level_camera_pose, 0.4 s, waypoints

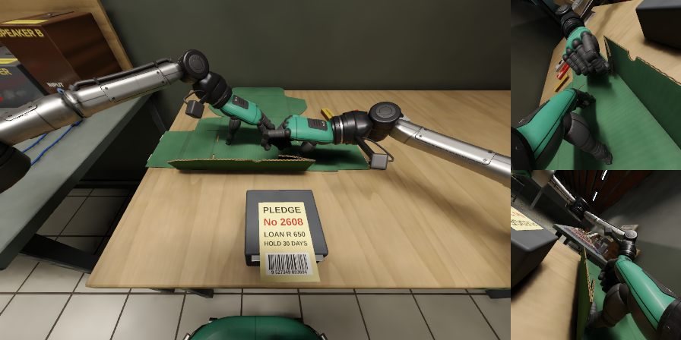R 46 293 295, -58 81 6, -81 -58 9, 29, tips 16 16 107, 16 77 108, 6 43 74, -10 40 66, -21 39 59. L -18 319 376, 3 100 8, -100 3 0, 96, tips 11 13 122, 21 -103 125, 3 -104 124, -12 -104 122, -28 -102 103. Base. Head 0 30. Camera 332, 0 76 65, 100 0 0
R511573324442581506419442509029t500500500i500500500m500500500r500500500l500500500 L496580344503600508400503500096t500500500i500500500m500500500r500500500l500500500 B500500500 E500500

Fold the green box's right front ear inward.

R511575322442581506419442509029 L495585344501600506400501500086t504495501i501500500m501501502
